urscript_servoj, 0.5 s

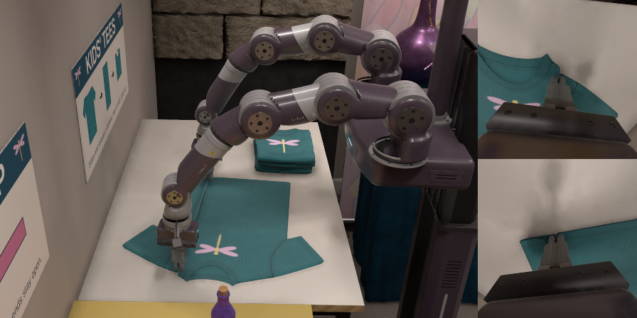R joints 3 75 16 58 0 31 -91, 540 -216 15, -1 0 -100, -100 5 1, 4. L joints 3 82 10 52 1 37 -97, 565 218 15, 0 -1 -100, 100 -5 0, 3. Torso joints 829. Base. Camera 356 1358 967, 5 -87 -49, -100 -6 2
servoj([0.0582, 1.3149, 0.2760, 1.0134, 0.0045, 0.5417, -1.5826]) # right
rq_move(245) # right
servoj([0.0607, 1.4256, 0.1719, 0.9055, 0.0099, 0.6387, -1.6865]) # left
rq_move(246) # left
set_torso([0.829])
set_base([0.000, 0.000, 0.0000])

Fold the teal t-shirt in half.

servoj([0.0587, 1.2257, 0.2927, 1.0818, 0.0063, 0.5464, -1.5848]) # right
rq_move(255) # right
servoj([0.0606, 1.3280, 0.1945, 0.9826, 0.0088, 0.6352, -1.6851]) # left
rq_move(255) # left
set_base([0.000, 0.000, 0.0001])
